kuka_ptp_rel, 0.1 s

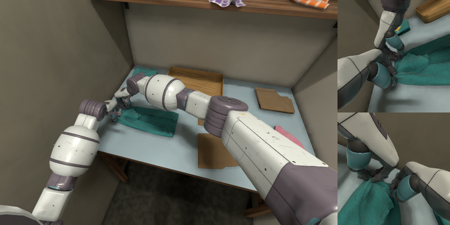R joints 71 -3 -84 54 68 -43 -10, 718 315 823, 0 0 -100, 42 91 0, 0, tips 22 51 151, 31 69 154, 6 69 153. L joints 14 24 -2 107 13 -72 19, 630 351 824, 3 1 -100, -98 -17 -3, 0, tips 22 -49 152, 30 -70 154, 6 -69 154. Torso joints 554. Base. Camera 123 6 1529, 63 5 -78, 8 -100 0

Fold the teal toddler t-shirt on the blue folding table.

R: PTP_REL {A1 0.07, A2 0.52, A3 0.17, A4 0.90, A5 -0.25, A6 0.10, A7 0.35}
L: PTP_REL {A1 -0.13, A2 0.04, A3 -0.07, A4 0.71, A5 -0.45, A6 -0.37, A7 0.15}
L: GRIP(0.0)
